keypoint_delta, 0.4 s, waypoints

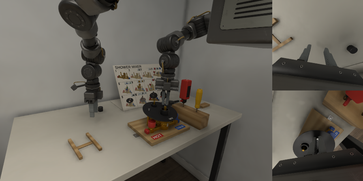R 159 266 697, 0 100 0, 98 0 -18, 8. L -199 325 671, 0 100 1, 4 -1 100, 44. Base. Camera 386, 1 29 96, 100 -4 0

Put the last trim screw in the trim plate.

R500507500510500505491500496 L500500500 B500500500
